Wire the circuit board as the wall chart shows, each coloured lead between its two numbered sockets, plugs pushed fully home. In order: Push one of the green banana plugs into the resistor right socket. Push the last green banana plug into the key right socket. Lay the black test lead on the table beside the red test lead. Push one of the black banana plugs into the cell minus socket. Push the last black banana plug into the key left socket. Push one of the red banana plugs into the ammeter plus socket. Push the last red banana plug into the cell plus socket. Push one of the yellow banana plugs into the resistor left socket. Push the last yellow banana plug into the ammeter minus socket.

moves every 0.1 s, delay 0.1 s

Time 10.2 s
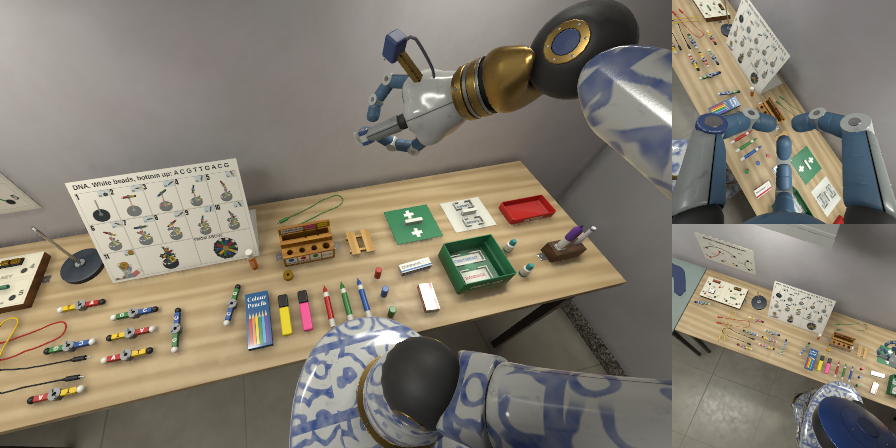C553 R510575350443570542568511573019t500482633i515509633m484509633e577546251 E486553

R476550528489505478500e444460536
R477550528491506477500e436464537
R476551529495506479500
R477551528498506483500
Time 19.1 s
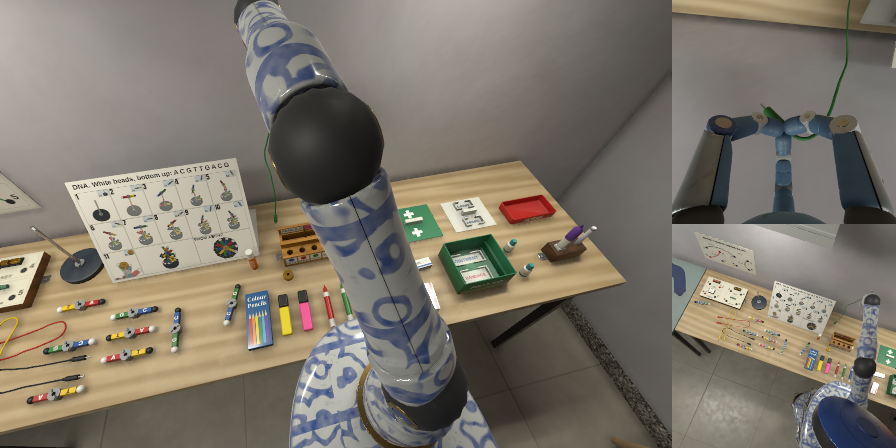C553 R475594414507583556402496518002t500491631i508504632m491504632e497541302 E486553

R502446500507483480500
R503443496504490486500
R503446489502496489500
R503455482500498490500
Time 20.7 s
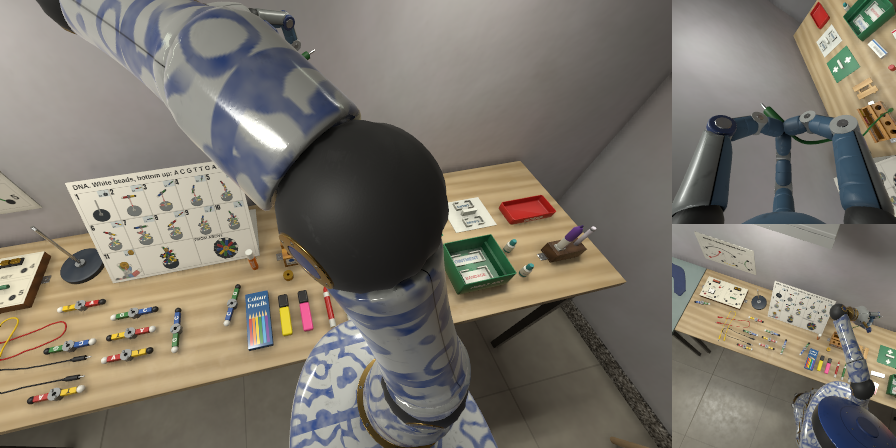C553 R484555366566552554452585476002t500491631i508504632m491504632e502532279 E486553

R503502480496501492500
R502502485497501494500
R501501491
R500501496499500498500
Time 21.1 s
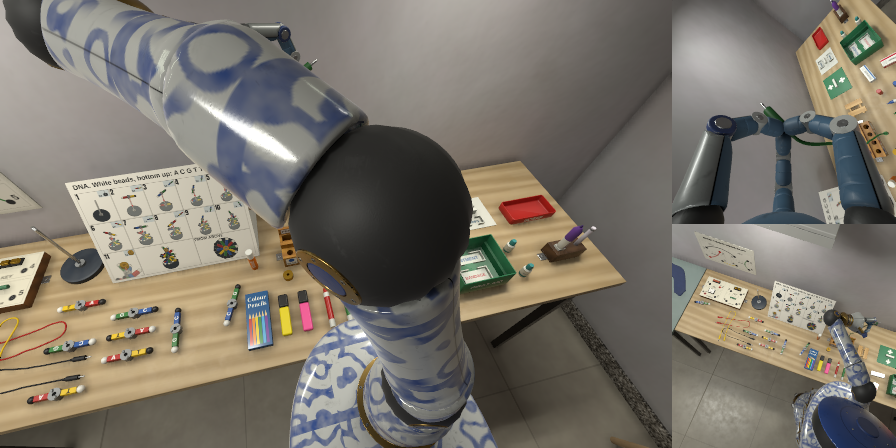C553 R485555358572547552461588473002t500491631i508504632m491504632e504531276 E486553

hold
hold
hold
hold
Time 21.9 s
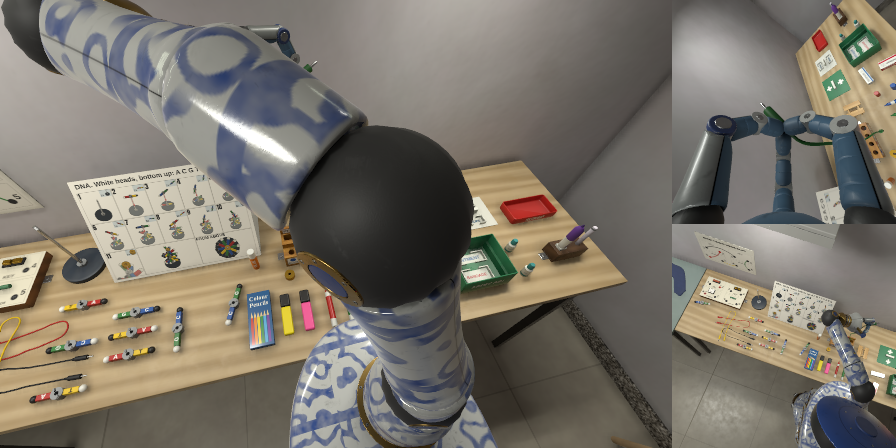C553 R485555357572546551462589473002t500491631i508504632m491504632e505531276 E486553

B498514500
B498516500
B498519501
B497522501
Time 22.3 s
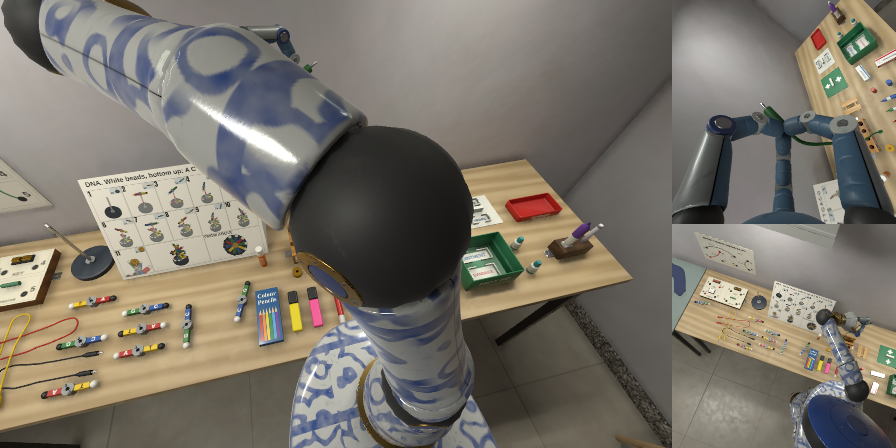C553 R485555357572547551462589473002t500491631i508504632m491504632e506531276 E486553

B496524500
B496526500
B496529500
B496532500
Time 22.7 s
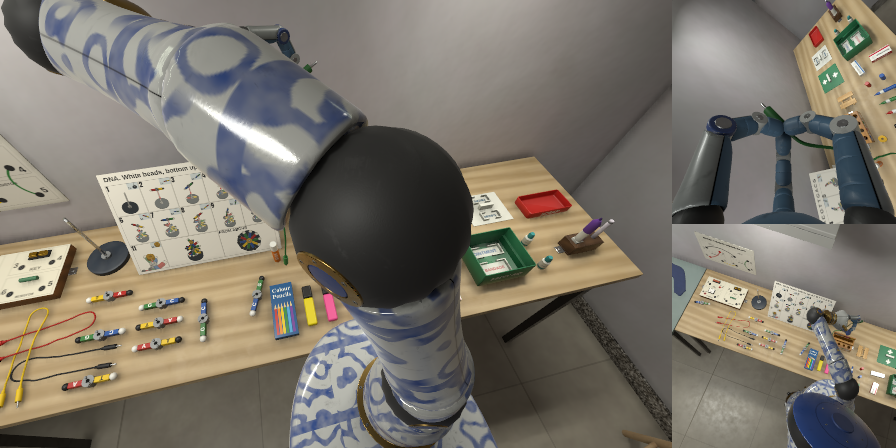C553 R485555357572547551462588473002t500491631i508504632m491504632e506531277 E486553

B495533500
B495535501
B495537501
B495539500
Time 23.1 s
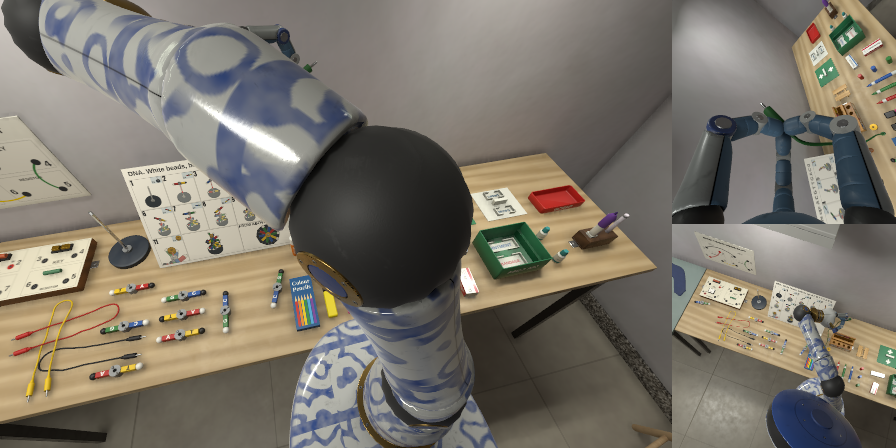C553 R485555357572547551462588473002t500491631i508504632m491504632e506531277 E486553

B494541500
B494543501
B494543501
B494544500
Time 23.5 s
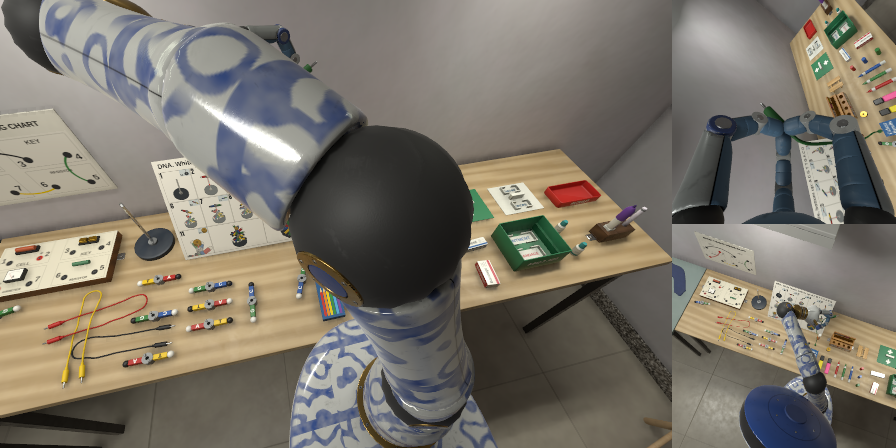C553 R485555357572546551462589473002t500491631i508504632m491504632e505531276 E486553

B494545500
B493546501
R500500500 B493547501
B493548500
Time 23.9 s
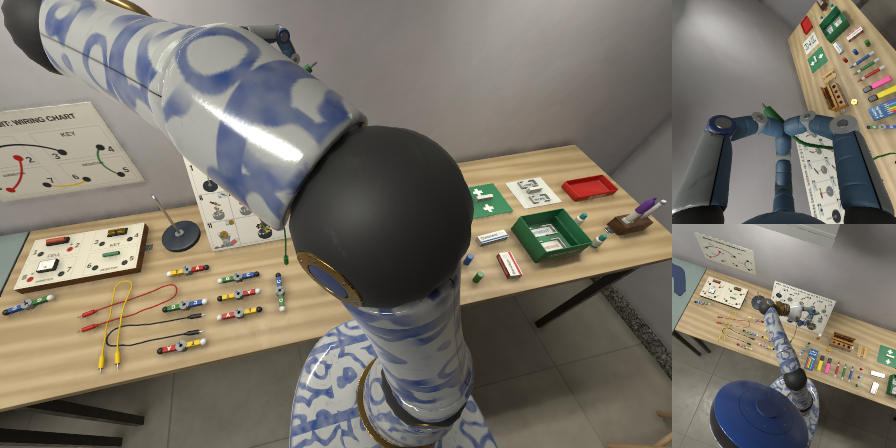C553 R485555357572546551462589473002t500491631i508504632m491504632e507531277 E486553

B494549500
B493549501
B493547501
B493547500
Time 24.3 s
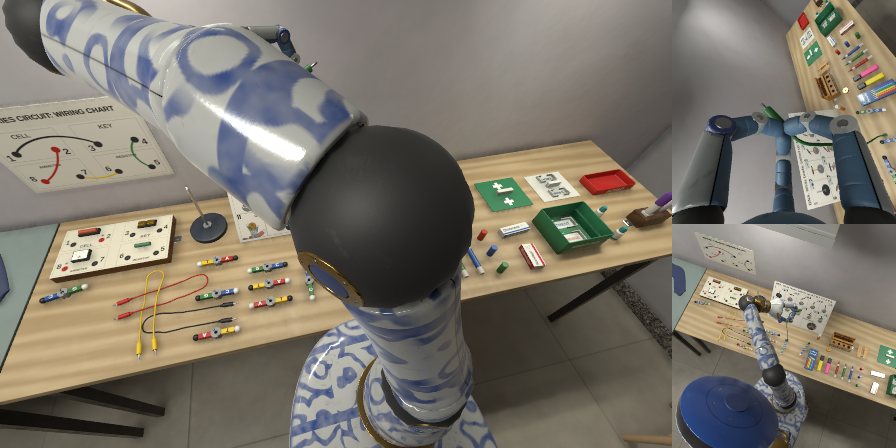C553 R485555358572546551463589473002t500491631i508504632m491504632e507531277 E486553

B494548500
B494547501
B494547501
B493546501
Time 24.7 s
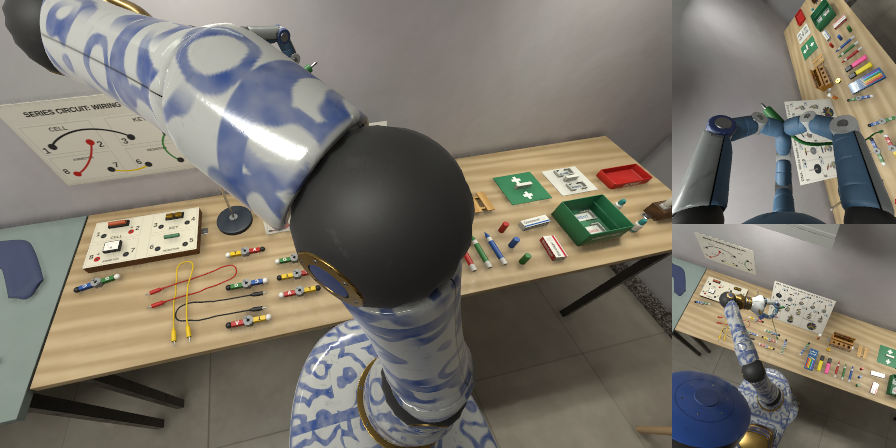C553 R485555358572546551462589473002t500491631i508504632m491504632e507531277 E486553

B493545500
B494544500
B494543500
B494542501
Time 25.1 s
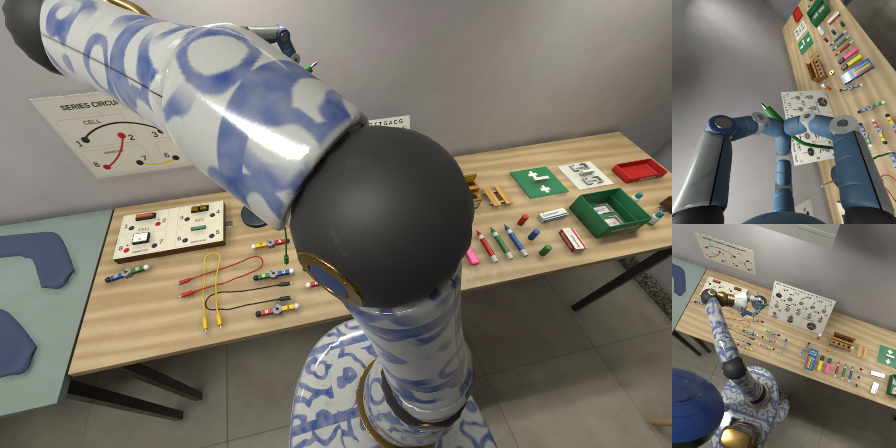C553 R485555358572546551462589473002t500491631i508504632m491504632e507531277 E486553

B494540501
B495538501
B495536500
B496534500
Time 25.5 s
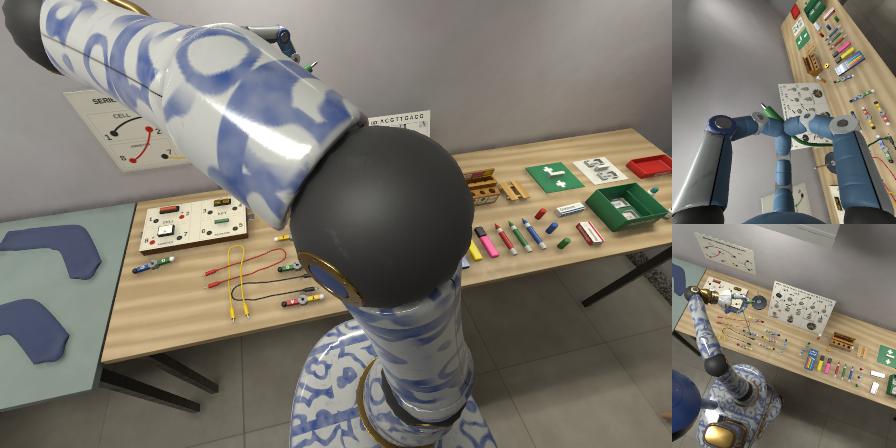C553 R485555358572546551462589473002t500491631i508504632m491504632e507531277 E486553

B496532500
B496530501
B496527501
B496525500
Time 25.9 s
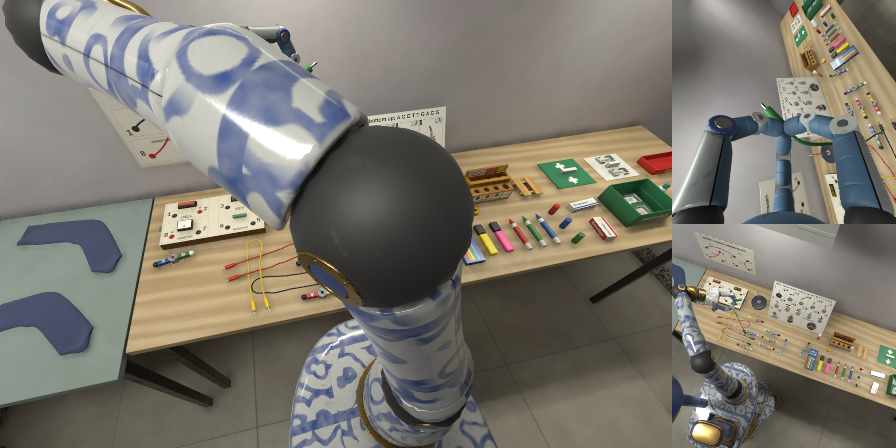C553 R485555358572547551462589473002t500491631i508504632m491504632e506531277 E486553

B496523500
B497521500
B498518500
B498515500
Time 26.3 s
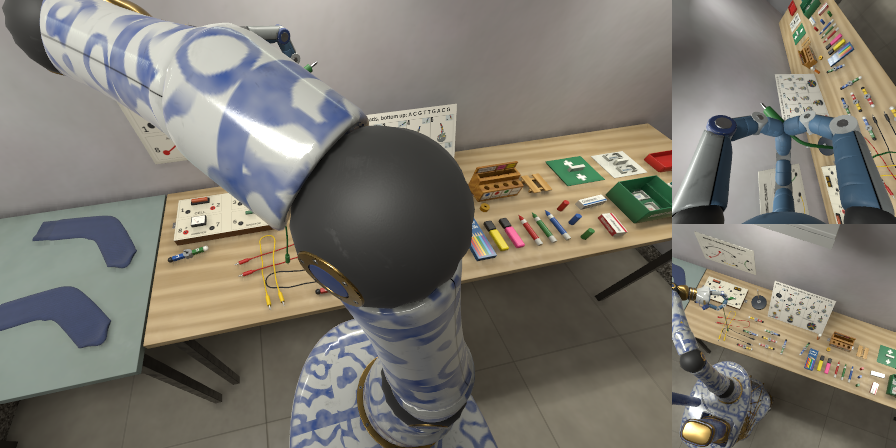C553 R485555358572546551462589473002t500491631i508504632m491504632e506531277 E486553

B498512500
B499510500
B499507500
B499504500
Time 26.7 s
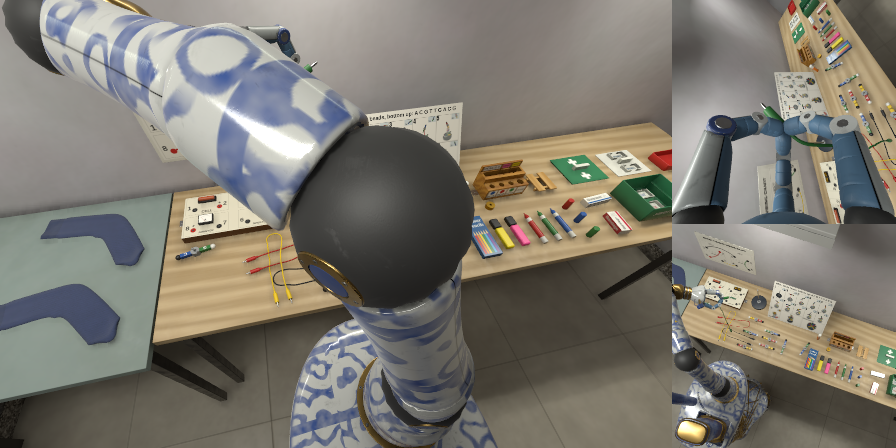C553 R485555358572546551462589473002t500491631i508504632m491504632e505531276 E486553

hold
hold
hold
hold
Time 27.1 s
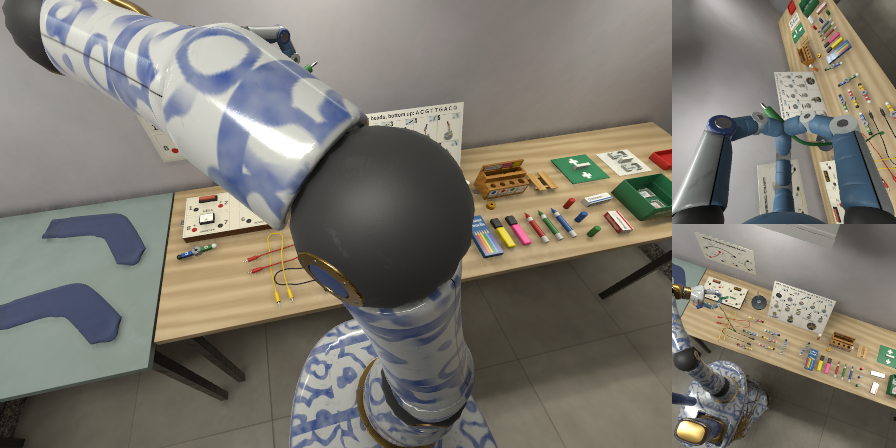C553 R485555358572547551462589473002t500491631i508504632m491504632e505531276 E486553

hold
R497500503500501502500
R493500506500502504500
R486500504499501505500
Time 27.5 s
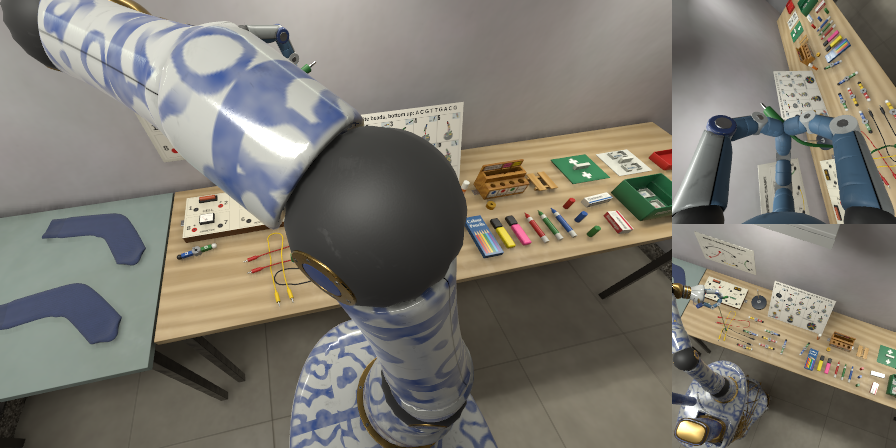C553 R484555358572548551460588473002t500491631i508504632m491504632e504531276 E486553

R480499499499499506500
R473499496499498507500
R468499496499497509500
R461499497499496514500
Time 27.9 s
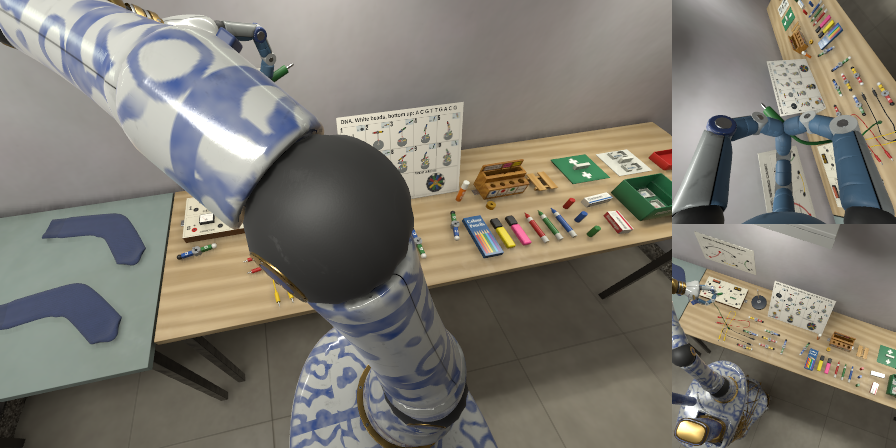C553 R474555358566555551452583471002t500491631i508504632m491504632e498534278 E486553

R457498496499494518500
R452498494498493523500
R447498494498492526500
R445499494498492526500
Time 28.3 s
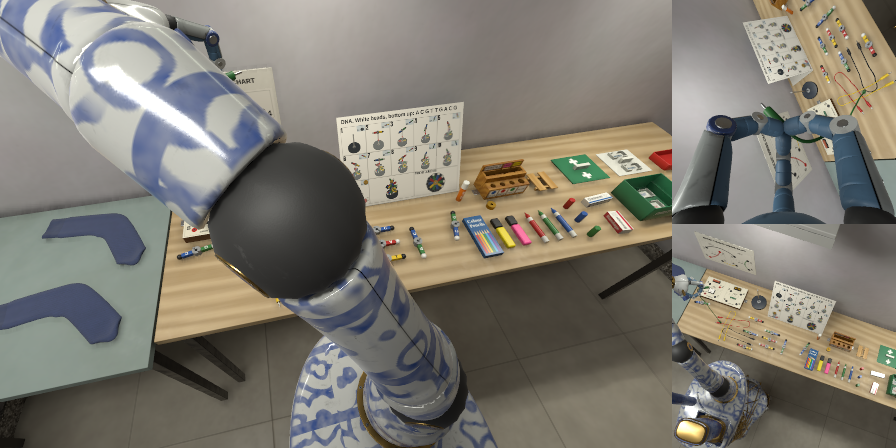C553 R454555356543572554433566465002t500491631i508504632m491504632e492537280 E486553

R445499494498492527500
R449499494499492525500
R455500495499493521500
R460510495499495517500
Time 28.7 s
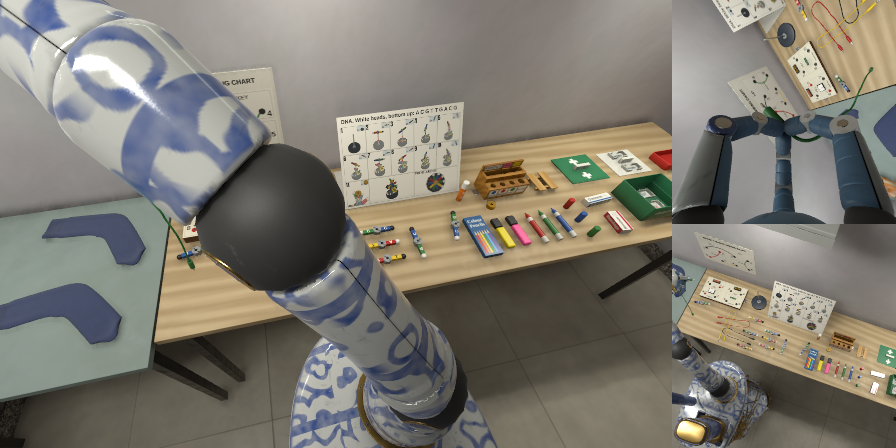C553 R430556354508583556419538456002t500491631i508504632m491504632e488538282 E486553

R464524497500496513500
R471539497500497509500
R478550498500497507500e506495490
R486558503500498506500e507495491
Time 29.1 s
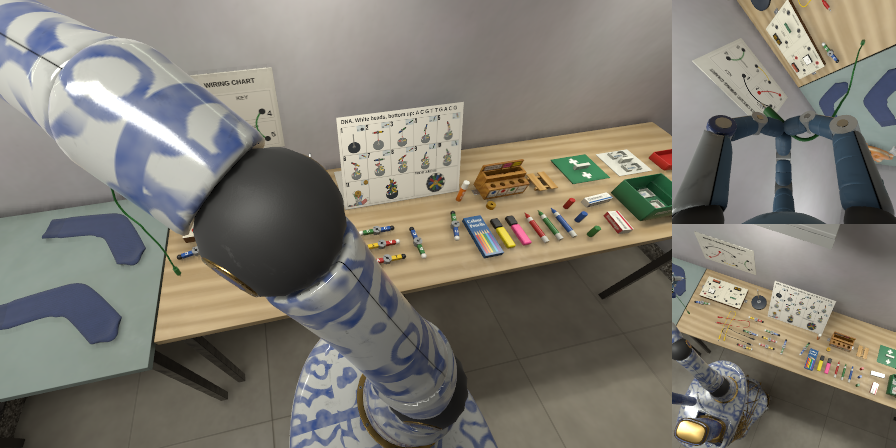C553 R415568353492583555416524451002t500491631i508504632m491504632e488538281 E486553

R495560507499499505500e507496496
R506558514497502508500e509496501
R515557521494505511500e511495505
R521551528492508515500
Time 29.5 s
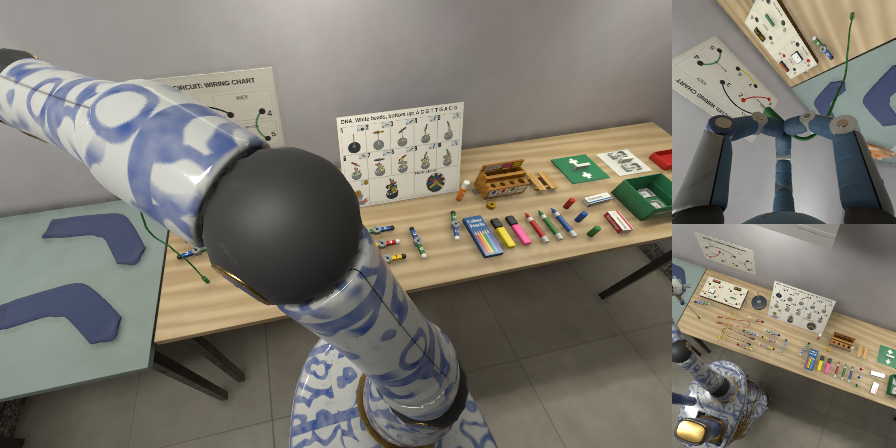C553 R414593358484583554413514452002t500491631i508504632m491504632e491537279 E486553

R525549534490511518500
R528545537488512519500
R530542539486513520500
R531541540485513521500
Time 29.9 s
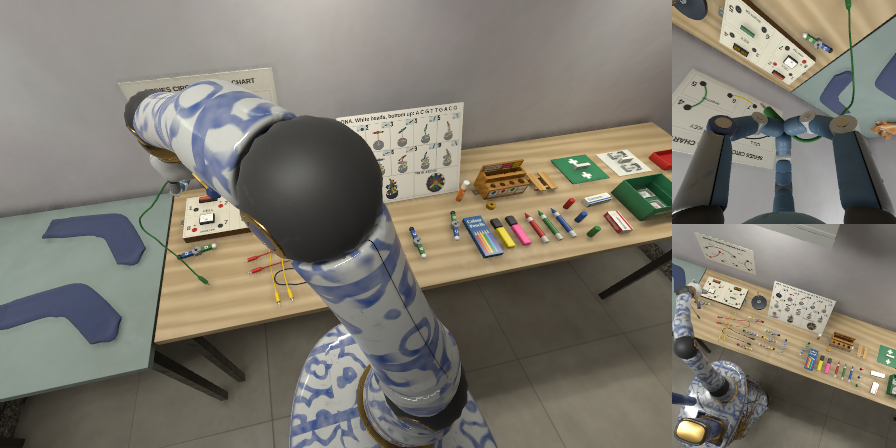C553 R424614372470585544407484467002t500491631i508504632m491504632e495536286 E486553

R532543541484514521500
R531543540483514520500
R530544538483513519500
R527547535483512518500e524526555
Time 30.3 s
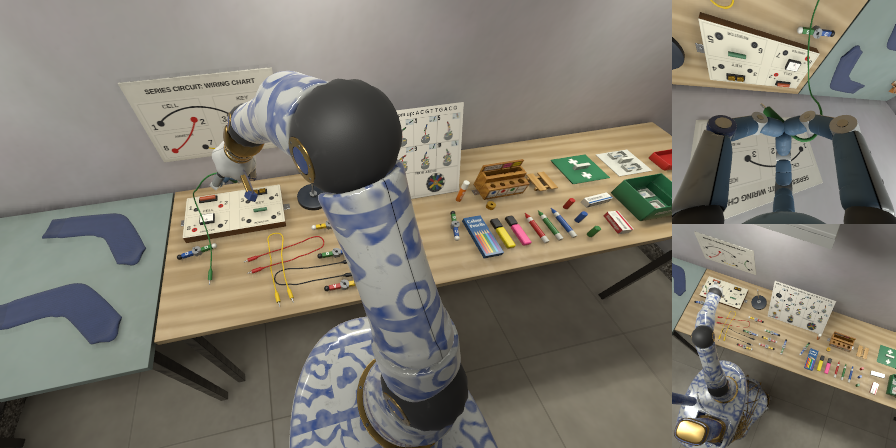C553 R435632388453582532413452494002t500491631i508504632m491504632e501540305 E486553

R525551531484511517500e523532555
R521555526486509514500
R517555521488507511500
R512551514493504507500
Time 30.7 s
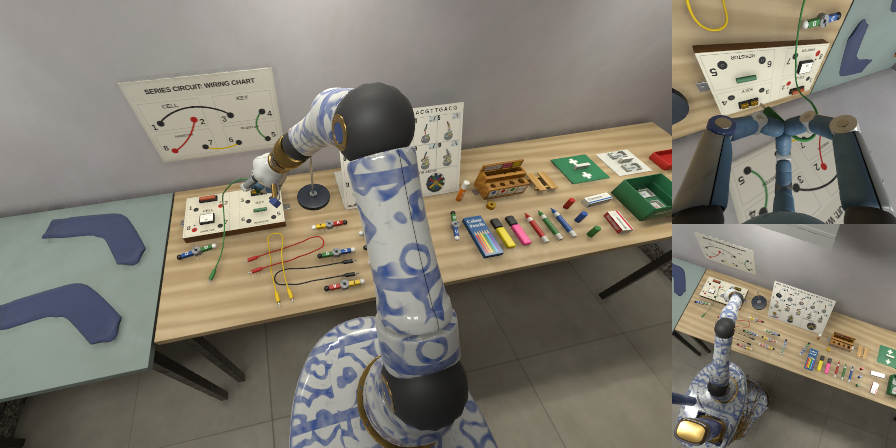C553 R444654400439576523426435518002t500491631i508504632m491504632e510553327 E486553

R508543508
R505531504499500500500
R503521502
R501511501500500500500
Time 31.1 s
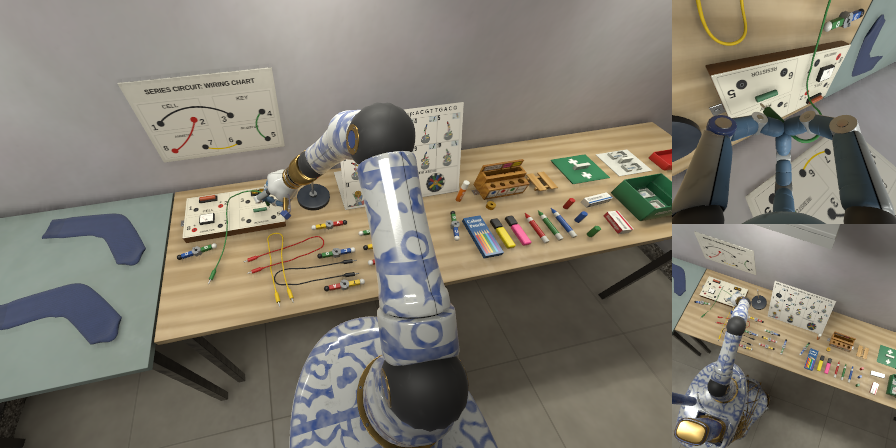C553 R447671404436574521429433523002t500491631i508504632m491504632e515567340 E486553

hold
hold
hold
R500506501
R501513502
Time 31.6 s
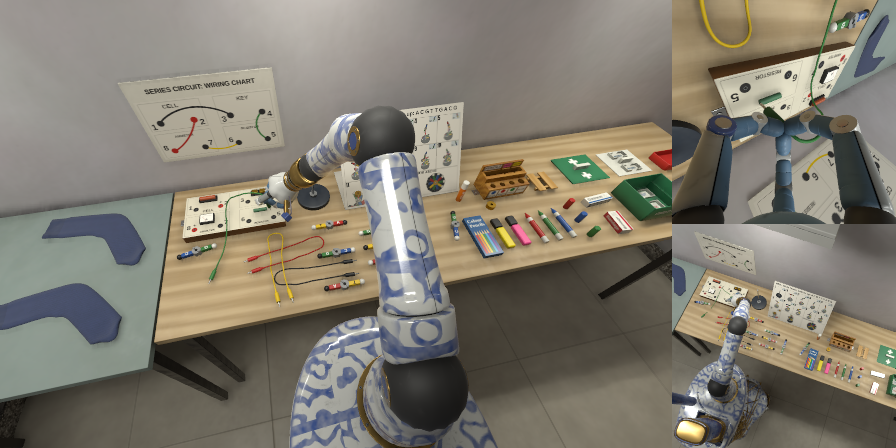C553 R447672404436574521429433523002t500491631i508504632m491504632e515569341 E486553

R501515502
R501512502
R501506501
hold
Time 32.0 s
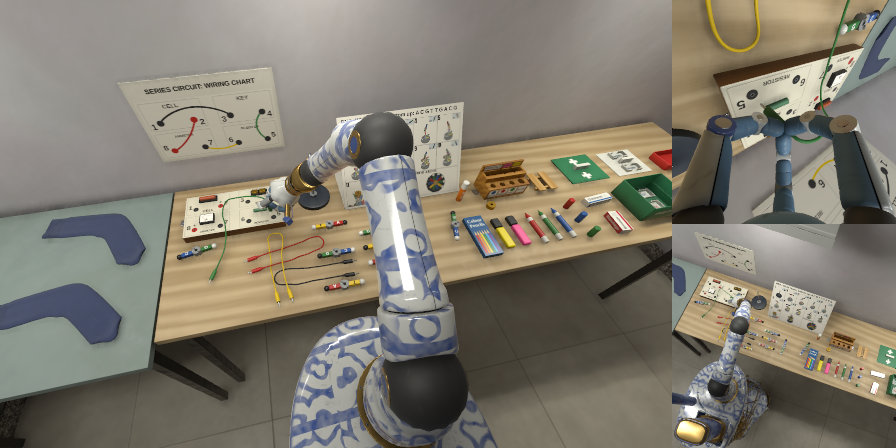C553 R447678405436574521429433523002t500491631i508504632m491504632e516573344 E486553

hold
R500500500
R500501500
R500507500
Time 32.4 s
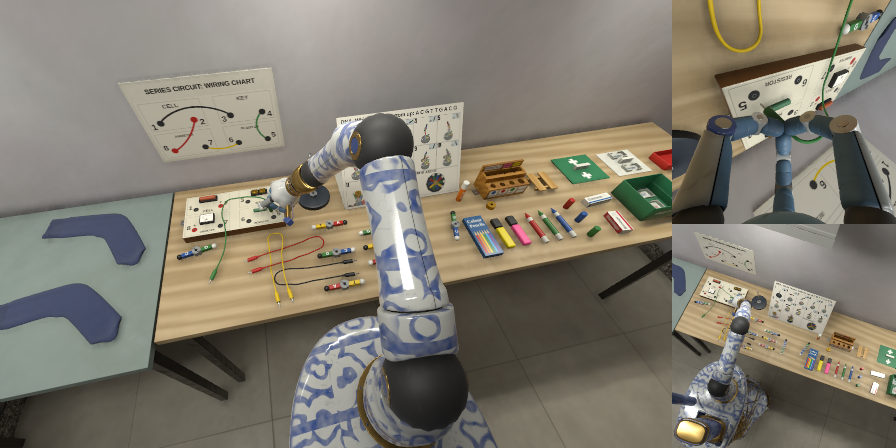C553 R447679405436574521429433523002t500491631i508504632m491504632e516574344 E486553

R500512500
R501512500
R501510500
R501505500
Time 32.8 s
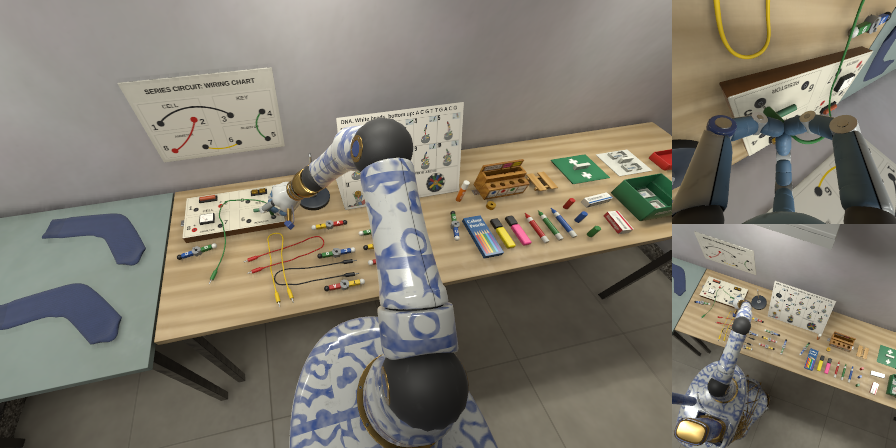C553 R448683405436574521429433523002t500491631i508504632m491504632e517577346 E486553

hold
hold
R500498500
R500495500
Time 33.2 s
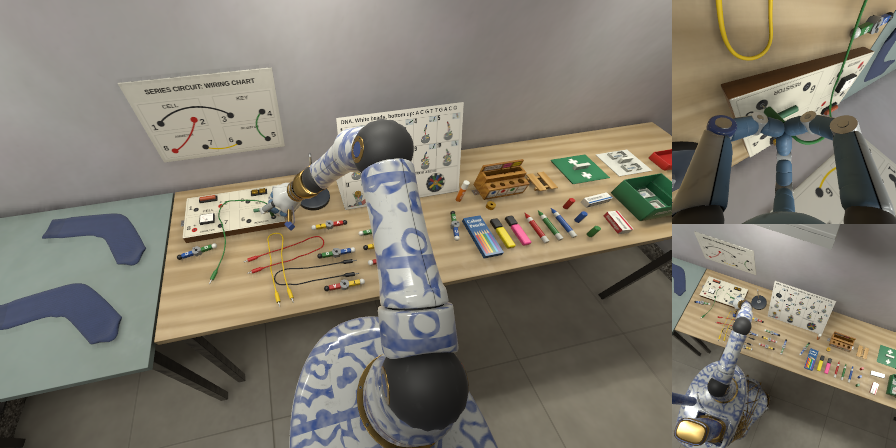C553 R448683405436574521429433523002t500492631i508504632m491505632e517577346 E486553

R500495500
hold
R500501501
R500504501
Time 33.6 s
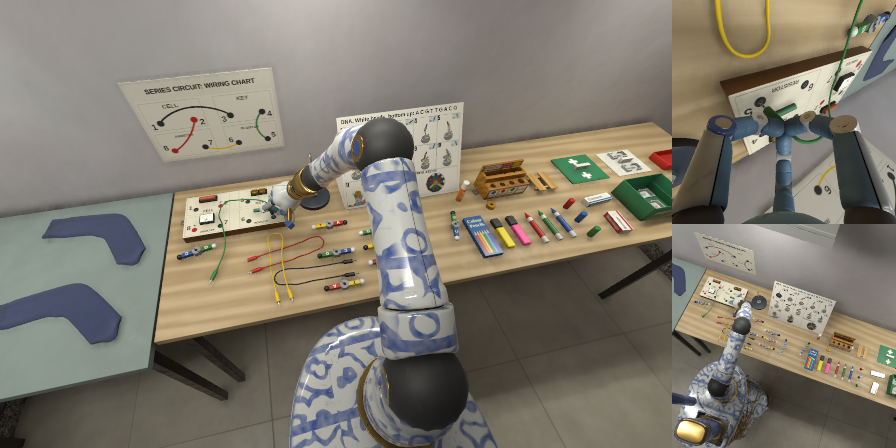C553 R448682405436574521429433523002t500491631i508504632m491505632e517576346 E486553

R500504500
R500503500
hold
hold
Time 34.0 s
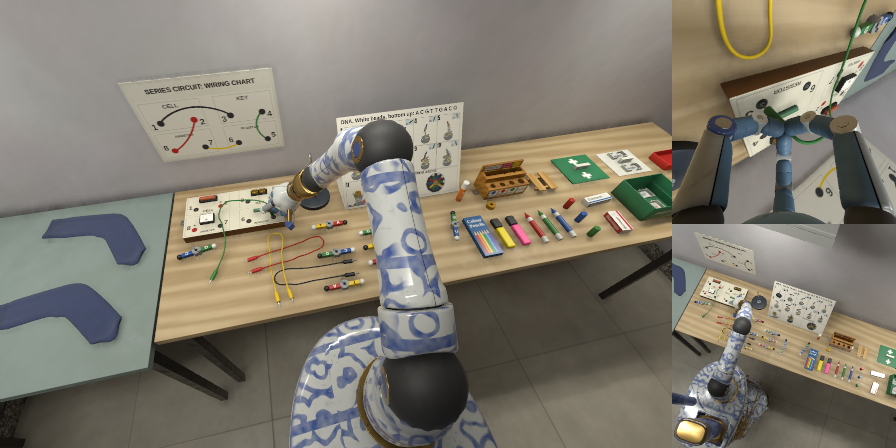C553 R448684406436574521429433523002t500492631i508504632m491505632e517578346 E486553

hold
R500498500e496497498
R500495500
R500495500
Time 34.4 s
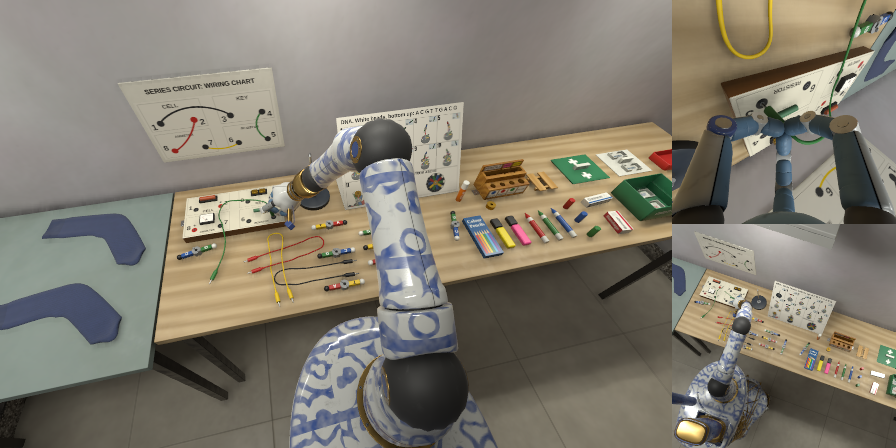C553 R448683405436574521429433523002t500492631i508504632m491505632e517577346 E486553

hold
R500502500
R499504500
R500504501
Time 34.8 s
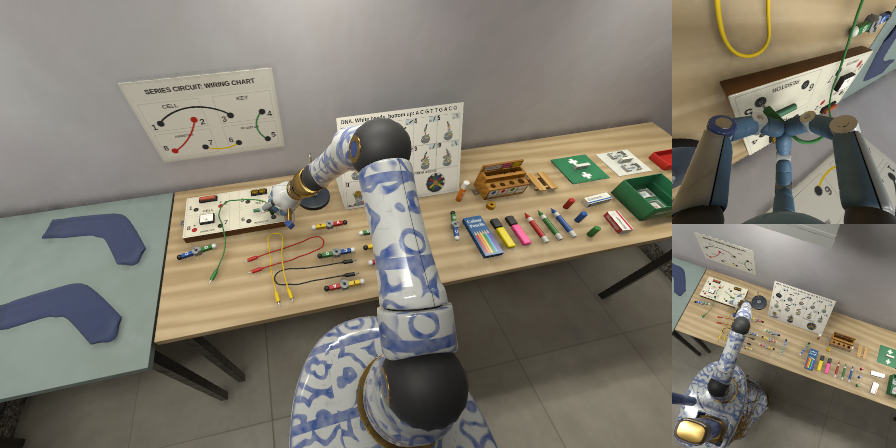C553 R448683405436574521429433523002t500492631i508504632m491505632e516577345 E486553

R501503501
hold
hold
R503504498t500501500i495498497m504498497
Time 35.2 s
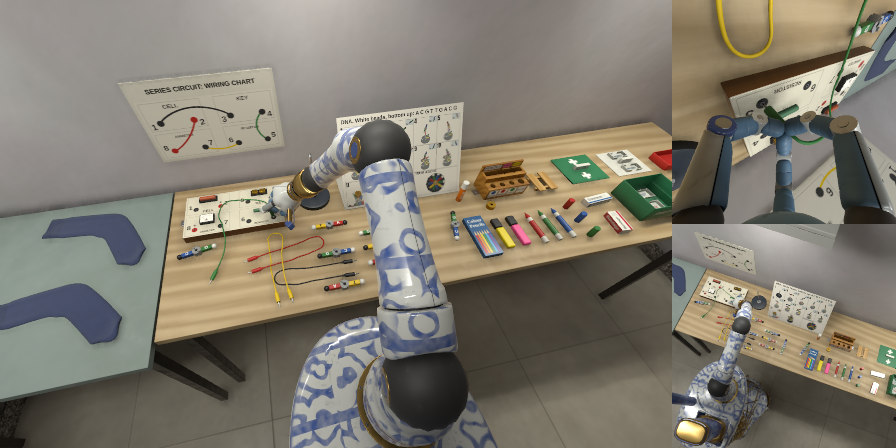C553 R448684406436574521430433523002t500492631i508504632m491505632e516578346 E486553

R506506497t500503499i493497495m506497496
R505509498i493496495m507496496
R502511499m507496496
R500512499
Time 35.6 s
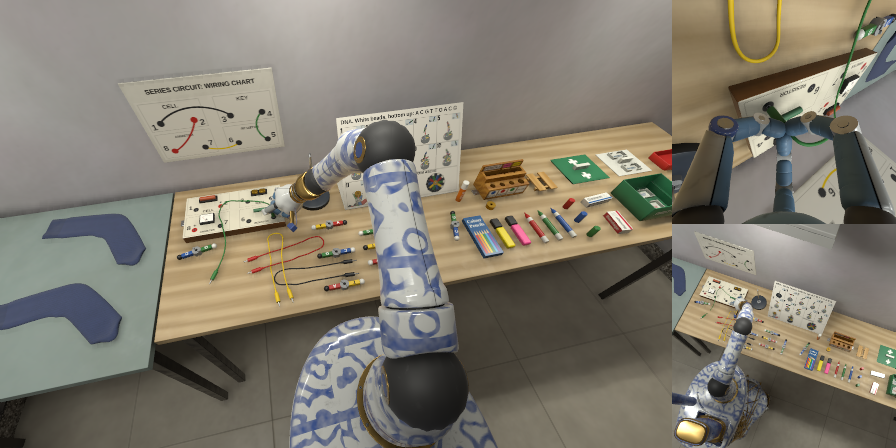C553 R449685405436574521430433523001t500493630i508505632m491506632e518578347 E486553

R500514499
R500512500
hold
R499503500
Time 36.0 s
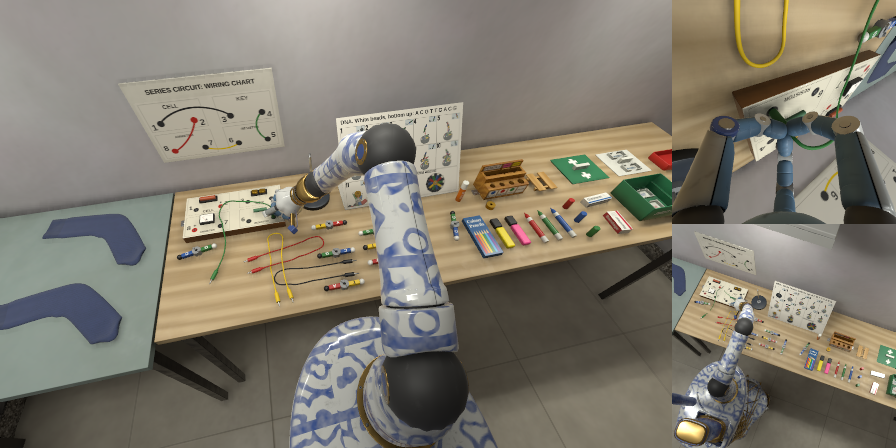C553 R449688405436574521430433523002t500495629i508506632m491507632e519580348 E486553

R500499500
R501497500
R501496499
Rt500502499m508496495
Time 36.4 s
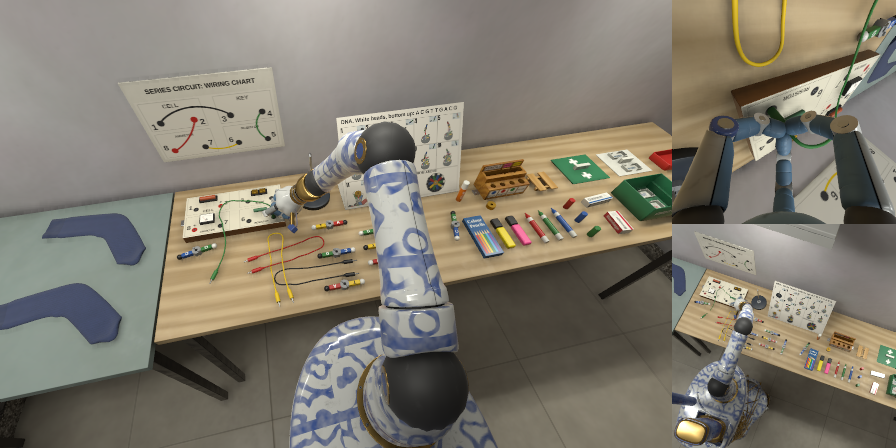C553 R449687405436574521429433523001t500493630i508504633m491505633e519579347 E486553

hold
R501498500i492496495
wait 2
Rt500499500i495499496m504499496
R501498499t500493501i502502498m498502498
Rt500490502i507505499m494505499
